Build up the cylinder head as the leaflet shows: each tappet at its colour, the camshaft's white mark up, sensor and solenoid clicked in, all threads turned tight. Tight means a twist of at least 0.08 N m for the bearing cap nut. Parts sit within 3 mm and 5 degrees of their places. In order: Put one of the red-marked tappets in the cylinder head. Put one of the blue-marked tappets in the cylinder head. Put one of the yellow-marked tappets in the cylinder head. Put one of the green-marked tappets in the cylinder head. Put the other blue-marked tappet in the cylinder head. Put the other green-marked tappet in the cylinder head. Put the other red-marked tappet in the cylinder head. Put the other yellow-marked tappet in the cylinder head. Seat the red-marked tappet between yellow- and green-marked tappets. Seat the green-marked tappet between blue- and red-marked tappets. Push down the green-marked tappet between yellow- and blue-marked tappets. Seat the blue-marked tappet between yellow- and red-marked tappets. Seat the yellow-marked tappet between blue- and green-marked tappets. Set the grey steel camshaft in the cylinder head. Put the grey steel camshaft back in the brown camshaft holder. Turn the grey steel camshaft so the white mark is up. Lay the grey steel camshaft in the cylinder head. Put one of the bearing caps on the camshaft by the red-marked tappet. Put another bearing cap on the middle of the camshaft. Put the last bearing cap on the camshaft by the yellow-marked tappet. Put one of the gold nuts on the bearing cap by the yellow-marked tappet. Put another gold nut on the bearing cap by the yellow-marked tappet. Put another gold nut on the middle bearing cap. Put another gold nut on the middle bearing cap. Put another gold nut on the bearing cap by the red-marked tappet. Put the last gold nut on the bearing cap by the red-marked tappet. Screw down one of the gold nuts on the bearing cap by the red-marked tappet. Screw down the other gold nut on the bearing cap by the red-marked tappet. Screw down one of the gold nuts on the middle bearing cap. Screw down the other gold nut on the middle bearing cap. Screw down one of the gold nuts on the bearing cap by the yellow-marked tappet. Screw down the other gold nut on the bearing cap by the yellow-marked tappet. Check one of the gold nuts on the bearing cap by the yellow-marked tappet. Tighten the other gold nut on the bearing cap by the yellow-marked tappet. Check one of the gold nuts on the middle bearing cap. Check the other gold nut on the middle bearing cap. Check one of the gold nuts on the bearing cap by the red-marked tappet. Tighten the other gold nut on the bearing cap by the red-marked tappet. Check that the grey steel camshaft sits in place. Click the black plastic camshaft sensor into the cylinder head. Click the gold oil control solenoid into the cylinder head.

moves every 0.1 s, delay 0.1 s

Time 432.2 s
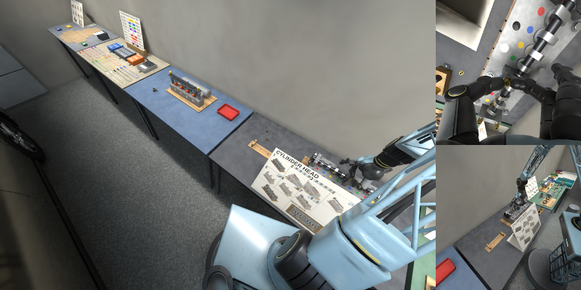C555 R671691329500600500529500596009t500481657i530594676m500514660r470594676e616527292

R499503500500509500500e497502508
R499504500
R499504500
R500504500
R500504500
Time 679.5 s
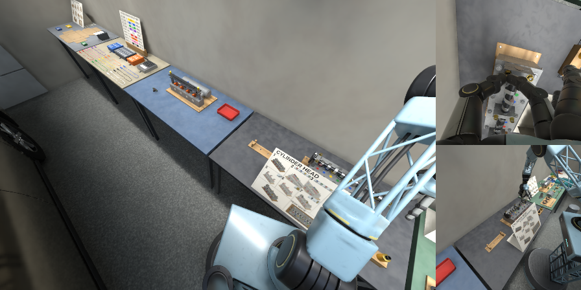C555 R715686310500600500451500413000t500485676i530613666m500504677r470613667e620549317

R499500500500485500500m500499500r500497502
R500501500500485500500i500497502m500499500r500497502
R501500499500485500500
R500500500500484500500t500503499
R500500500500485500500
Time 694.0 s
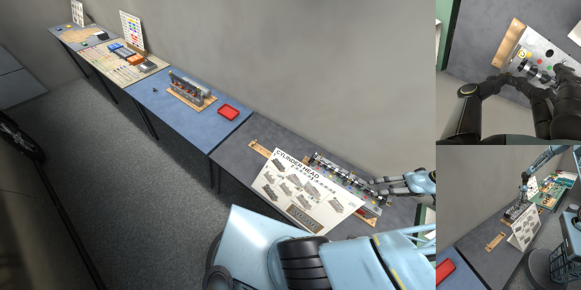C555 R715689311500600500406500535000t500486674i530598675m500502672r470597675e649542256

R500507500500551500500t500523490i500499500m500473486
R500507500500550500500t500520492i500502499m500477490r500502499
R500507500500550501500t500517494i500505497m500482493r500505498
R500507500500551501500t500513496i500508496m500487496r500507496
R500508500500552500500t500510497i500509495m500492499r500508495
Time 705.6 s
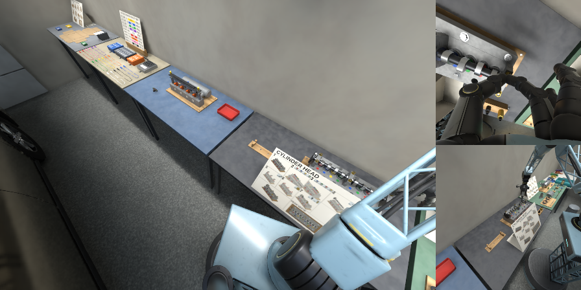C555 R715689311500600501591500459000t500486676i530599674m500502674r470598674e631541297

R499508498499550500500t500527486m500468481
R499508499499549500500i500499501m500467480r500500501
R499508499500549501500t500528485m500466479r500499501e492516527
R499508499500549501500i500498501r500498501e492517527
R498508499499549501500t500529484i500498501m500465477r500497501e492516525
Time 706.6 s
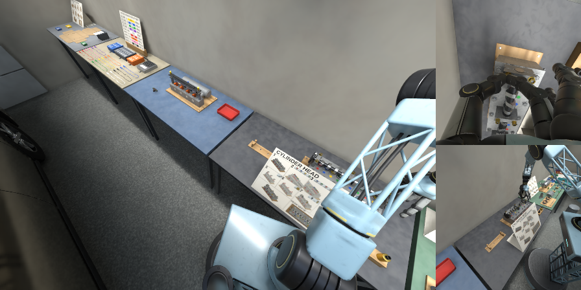C555 R715689310500600501438501421000t500486676i530597676m500502674r470596675e621553320

R498508502499545501500t500529485m500465478
R499508502499533501500t500530484m500464477
R499508502500515501500
hold
R499508502500501500500
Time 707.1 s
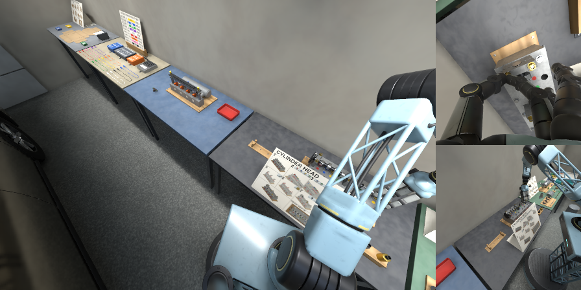C555 R715689310500600500406500465000t500486676i530595676m500502674r470595676e618558328

Rr500499500
hold
R500506502
R500502502
R499497502
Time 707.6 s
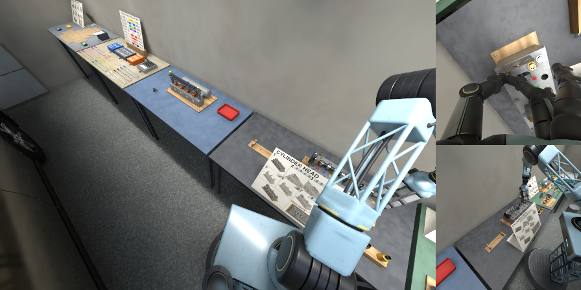C555 R715689310500600500406500466000t500486676i530595676m500502674r470594676e618558328

R499492501m500463476
R500490500t500527486i500499500m500466479
R500492500t500528485m500464477
R500496500t500530484m500463475
R500498500
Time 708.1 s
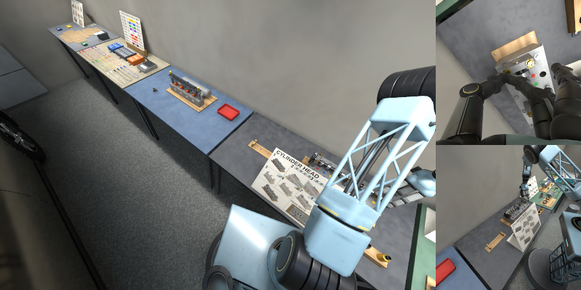C555 R714686310500600500406500466000t500486676i530594676m500503675r470594676e616556327

hold
Ri500501500
Rt500524487m500468479
Rt500521490i500503499m500471483r500503499
Rt500497503i500510495m500499501r500511495
Rt500456509i500519489m500545511r500517491
Rt500430503i500523485m500573508r500516490
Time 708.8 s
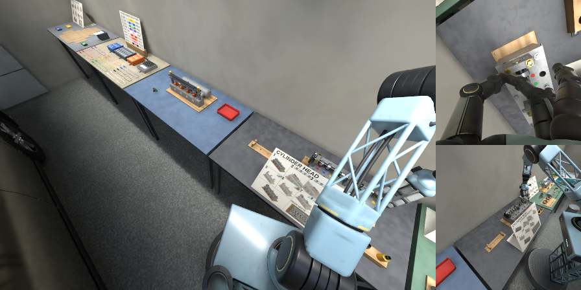C555 R714685310500600500406500466000t500485677i530598675m500503676r470598675e616556327

Rt500436499i500519487m500577500r500516489
Rt500460493i500512491r500515488
Rt500475491m500524492
hold
Rt500493497m500504498
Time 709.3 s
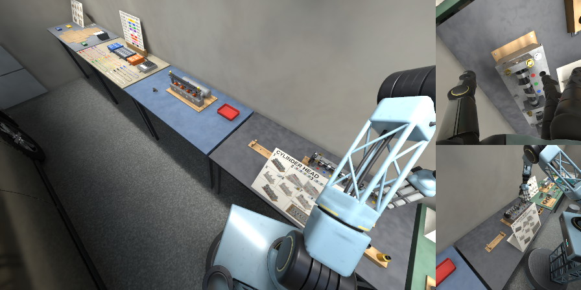C555 R714685310500600500406500466150t500414679i530624657m500587681r470622659e616556327

R500496500500499500500t500501499m500498499
R500489500500498500500t500507500m500493500
R500486500500492500500t500510499m500490499e496493497
R500490500500483500500t500510499m500490499e499492494
R500495500500474500500t500509499m500490499e502490490
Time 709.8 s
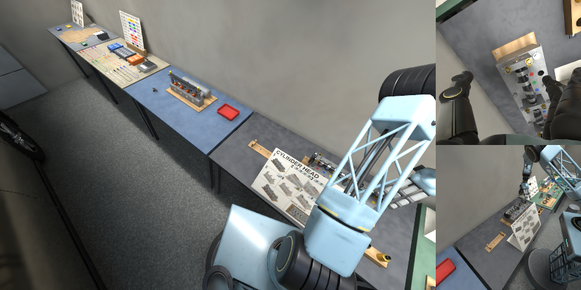C555 R714682310500600500408500461145t500415677i530625657m500583679r470624657e615554326

R500497500500468500500t500508500m500490500
R500498500500465500500t500507500m500490500
R500501500500464500500t500506499m500489500
R500502500500463500500t500507499m500489500
R500502500500463500500t500507499m500489500
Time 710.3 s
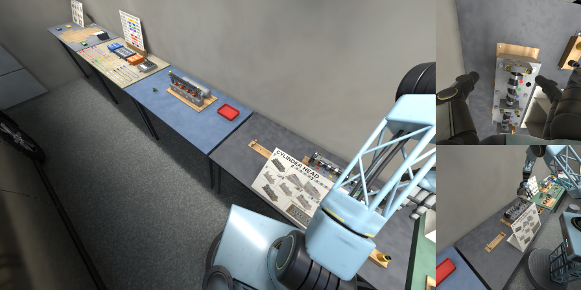C555 R715680310500600500446500416117t500427676i530625657m500566678r470625657e617548319

R500502500500463500500t500508500m500489500
R500501500500463500500t500508500m500489500
R500502500500463500500t500509500m500489498
R500501500500463500500t500509500m500488492
R500501500500463500500t500510500m500489488
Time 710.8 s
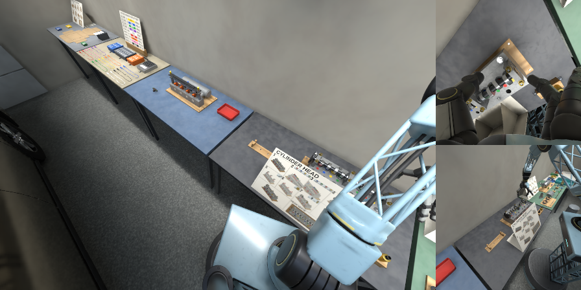C555 R714682310500600500515500401089t500437676i530625657m500549677r470625657e621543311

R499501500500463500500t500509500m500490485
R499502500501463500500t500509500m500491490
R500501500501463500500t500510495m500490495
R500501499500463500500t500511490m500490499
R500501500500463500500t500511485m500494499
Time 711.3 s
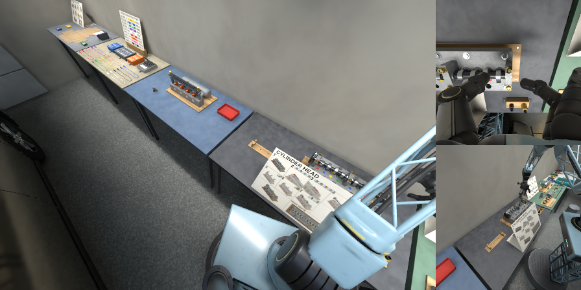C555 R714682310500600500576500435058t500451675i530625657m500532661r470625657e625539301

R500502500500464500500t500510486m500494499
R500502499500464500500t500510491m500496500
R500502500500463500500t500508496
R500501500500463500500t500506499
R500501500500463500500t500505501
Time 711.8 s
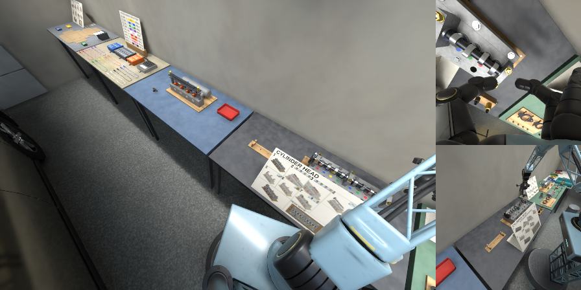C555 R714683310500600500600500500031t500468657i530625657m500523660r470625657e629537293

R500501500500463500500t500506501
R500502500500463500500t500502500m500497499r500499501
R500502500500463500500t500504498i500497503m500492496r500496504
R500502500500463500500t500502500i500500499m500501500r500501500
R500502499500463500500i500501499m500503501r500501499
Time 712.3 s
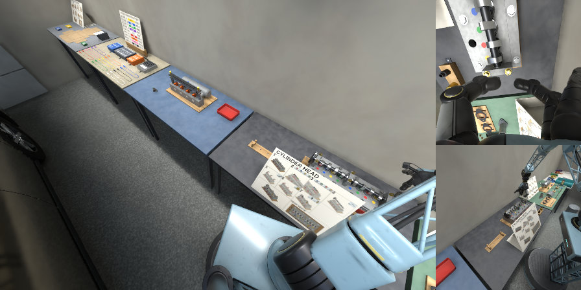C555 R715684311500600500575500566022t500474657i530624658m500519659r470624658e633536284

R500503499500465500500
R500503500500468500500
R500504500500472500500
R500504500500476500500
R500508500500483500500
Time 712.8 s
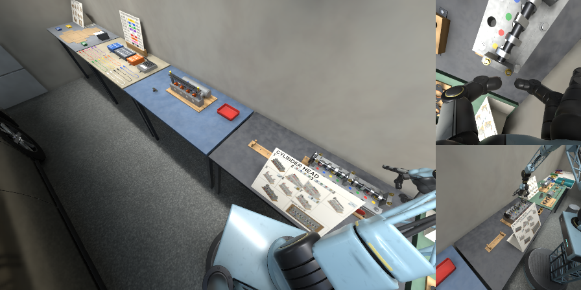C555 R715686311500600500521500598023t500475658i530625657m500522660r470624657e637536277

R500513501501490500500
R500515501500495500500
R500513499500499500500
R499510500
R500508500
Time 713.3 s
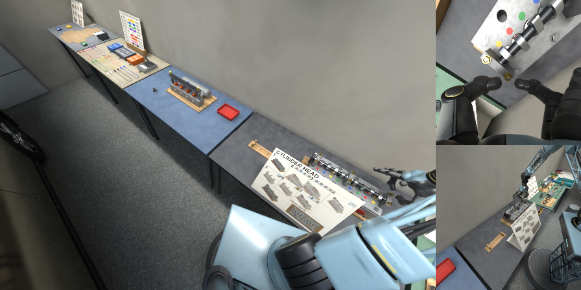C555 R715692311500600500503500600023t500475658i530625657m500522660r470624657e641540275

R500506500
R500504500
hold
hold
hold
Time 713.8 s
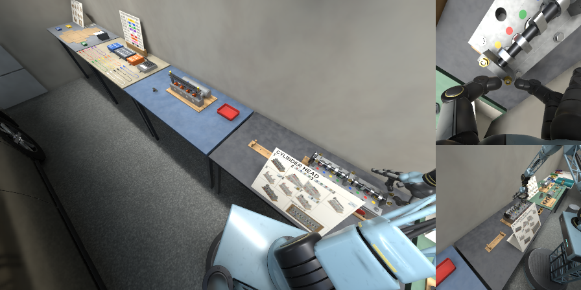C555 R715695311500600500503500600023t500475658i530625657m500522660r470624657e643541276

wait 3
R500500500500506500500
R500500500500511500500t500502500m500499500
R500500500500508500500t500505500m500495500
R500500500500503500500t500505500
Rt500504500m500495500
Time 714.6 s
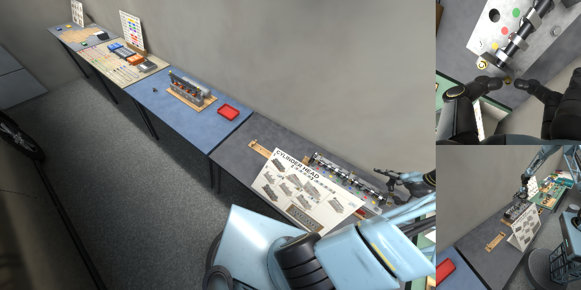C555 R715695311500600500514500599018t500478658i530625657m500519660r470624657e642541277

Rt500503500m500495500
Rt500503500m500495500
Rt500503500m500495500
Rt500499500m500499500
Rt500505496i500497503m500490494r500497503
Rt500512492i500494506m500480486r500494505
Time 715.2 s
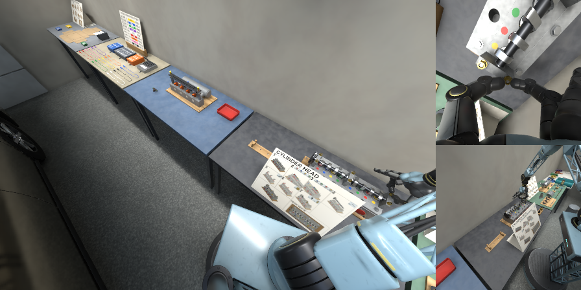C555 R715695311500600500514500599009t500481658i530625657m500514660r470624657e642541277

R499500500500501500500t500517489i500493506m500473481r500493506
R499499499500508500500i500492506m500474482r500492506
R500499499500515500500t500517490i500492506m500473481r500492506
R500500500500518500500i500492506r500492506e495500511
R500500500500518500500i500492505m500472481r500492505
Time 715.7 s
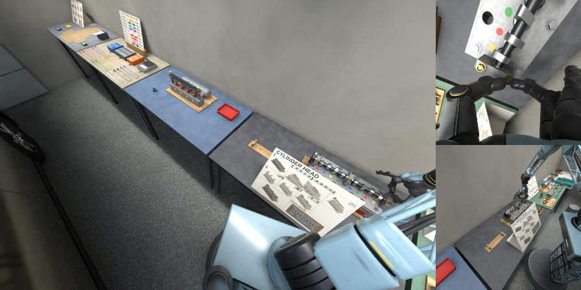C555 R715695311500600500529500596006t500484657i530614666m500513660r470614666e641541279

R500500500500518500500i500492505r500492505
R500500500500519500500i500492505r500492505
R500500500500519500500i500492505r500492505
R500500500500519500500m500472480r500492504
R500500500500518500500
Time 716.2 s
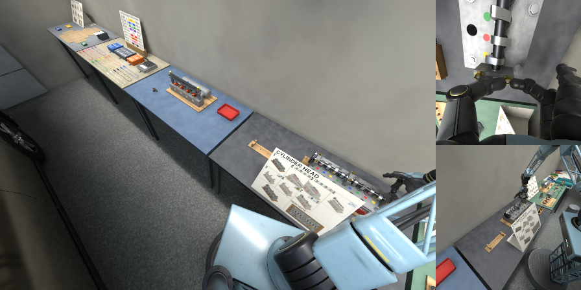C555 R715695311500600500560500580006t500483657i530602674m500513660r470601673e639541284

R499501500500518500500i500499500r500496502
R500501500500519500500r500497501
R499501500500518500500i500499500
R499501500500511500500i500497501
R499502500500504500500
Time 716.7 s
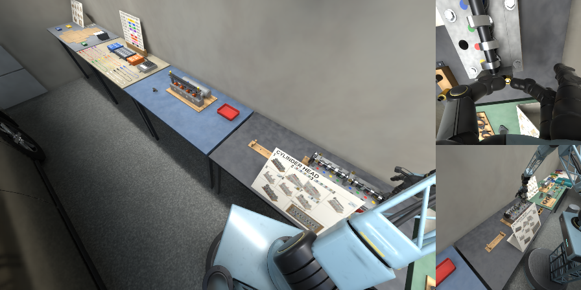C555 R715694310500600500582500557007t500483658i530599675m500513661r470595676e637542288

Ri500496501
hold
Rt500513492i500499500m500477485
Rt500505498i500502500m500491496
Rt500499500m500499500
Ri500501500m500501500
Rt500499500
Rt500498500m500502500
R500501500500500500500t500496500m500503500
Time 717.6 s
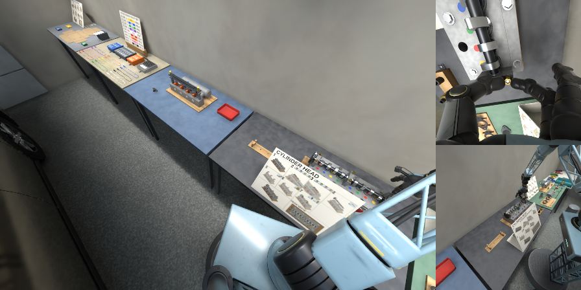C555 R715695310500600500583500556009t500482658i530596676m500514660r470595676e637542288

Rt500492500i500510495m500508500r500510495
Rt500492500i500517490m500510500r500517491
Rt500497500i500516490m500506500r500517490
Ri500516489m500501500r500516489
Ri500513490r500513491
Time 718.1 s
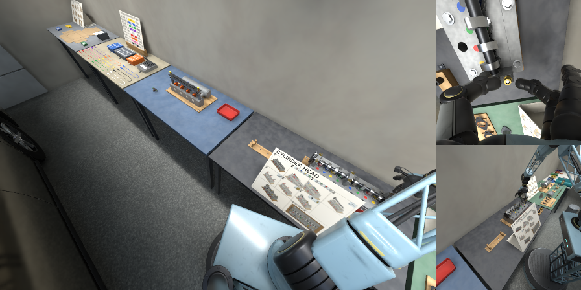C555 R715695310500600500583500556026t500474658i530612667m500524660r470611667e637542289

Rt500501500i500509493r500509493
Ri500505496r500506495
Ri500503498
Rr500503497
Rr500505496
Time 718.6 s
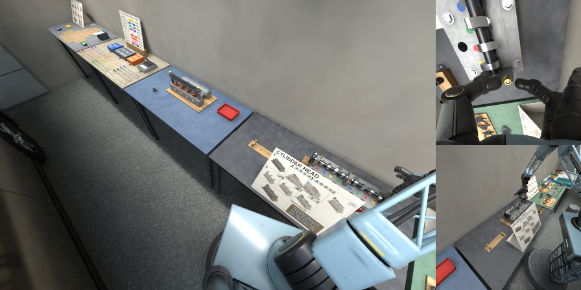C555 R715695310500600500583500556024t500475658i530624657m500522660r470621660e637542288

Ri500501499
hold
Ri500502498
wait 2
R499493500
R497486498500501500500i500503497
